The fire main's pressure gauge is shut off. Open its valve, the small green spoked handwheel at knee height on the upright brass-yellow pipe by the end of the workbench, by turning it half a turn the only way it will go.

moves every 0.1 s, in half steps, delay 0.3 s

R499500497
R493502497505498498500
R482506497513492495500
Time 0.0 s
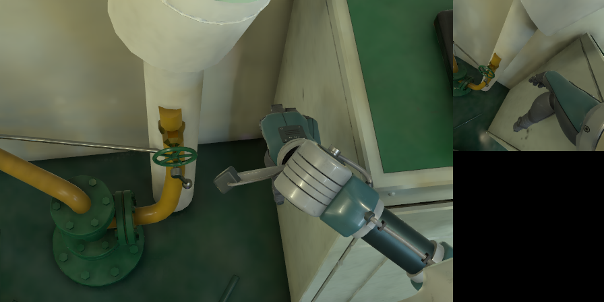C567 R526758356500600500490500600096t515488623i521606624m504606625r487607622l472604602e596730287

R467510495522488489500
R458516496531484487500
R452522495538480486500
R452526495541476484500
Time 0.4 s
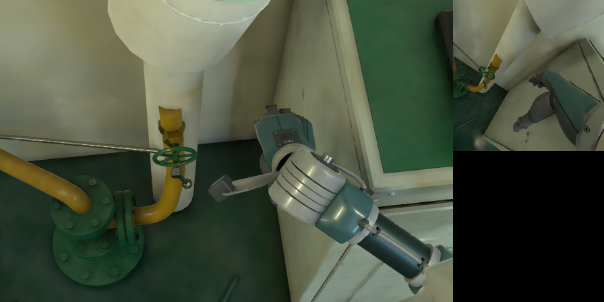C567 R523759357504600509485492599096t515488623i521606624m504606625r487607622l472604602e595730287

R452526495543476485500
R454528496543476485500
R454530496543474485500e492498508
R456530497545474486500e490496513
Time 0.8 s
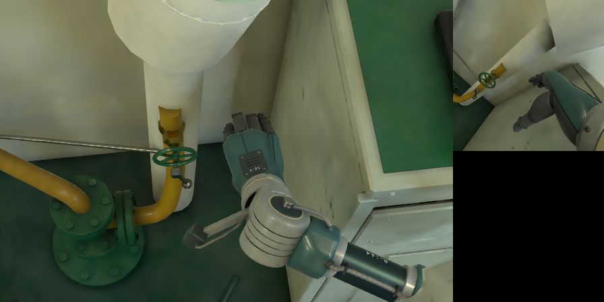C567 R513764358511592538468467589096t515488623i521606624m504606625r487607622l472604602e593731286

R456532497544474488500e485498515
R456532497542474487500e478498517
R460532499543474485500e472494521
R461530499545474486500e464492524
